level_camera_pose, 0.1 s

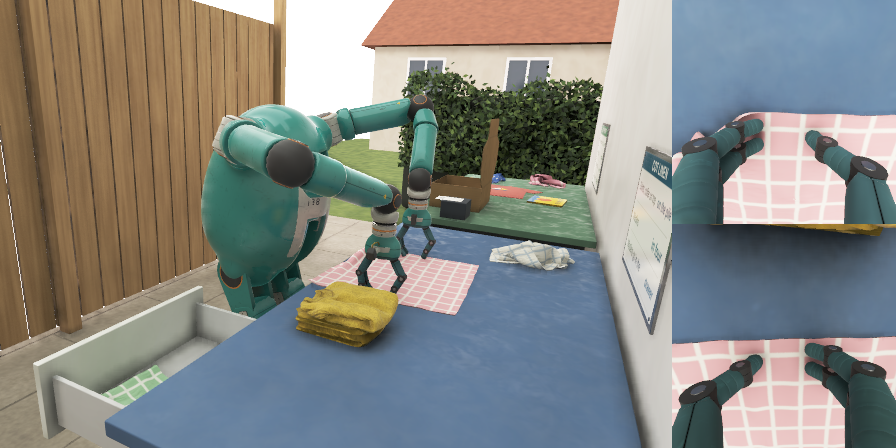R 130 454 1068, 0 100 0, -91 0 42, 45, tips 0 -32 145, 12 30 146, -12 30 146. L 269 453 1379, 1 100 1, 90 -1 -43, 45, tips 0 32 146, 12 -30 146, -12 -30 146. Base. Camera 1290, 1 26 97, 100 -4 0
R533613517500600500409500542045t500500500i500500500m500500500 L567613595501600501590499457045t500500500i500500500m500500500 B500500500

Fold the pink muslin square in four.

R533614517500600500409501542041t500504500i500497501m500497501 L567614595502600500590498457041t500495500i500503501m500503501
